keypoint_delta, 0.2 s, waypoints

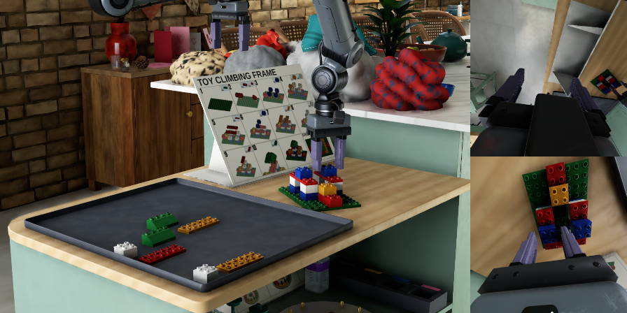R 221 462 1824, 1 100 0, -95 0 -32, 48. L -15 214 2214, 0 100 0, 74 0 -68, 94. Base. Camera 540, 0 24 97, 100 0 0

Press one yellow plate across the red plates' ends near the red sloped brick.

R485484487499501500499500500 L500500500 B500500500
